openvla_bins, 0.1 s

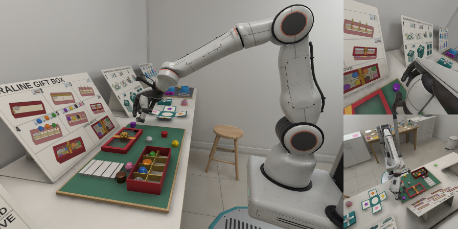R -175 25 831, -36 91 18, -42 -34 84, 23, tips 23 35 155, 24 97 156, 9 62 105, -14 57 94, -30 56 84. Base. Camera 358, 3 -94 -33

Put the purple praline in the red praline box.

128 128 130 129 126 127 42 128 128 128 128 128 128 128 128 128 128 128 128 128 128 128 128 128 128
